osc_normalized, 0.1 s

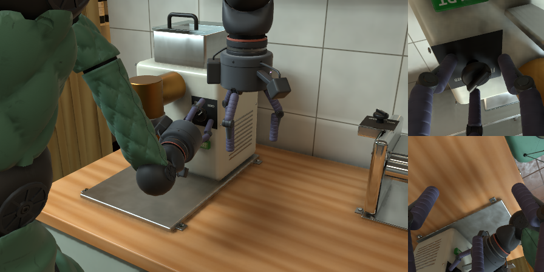R 460 -220 261, 1 0 -100, -100 -1 -1, 85. L 659 2 200, 96 20 19, -13 93 -34, 55. Camera -136 -524 538, 78 50 -38, 54 -84 -1

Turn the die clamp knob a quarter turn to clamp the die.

[0.000, 0.000, 0.000, 0.000, 0.000, 0.000, -0.68, -0.035, -0.004, -0.003, 0.000, 0.000, 0.000, -0.07]
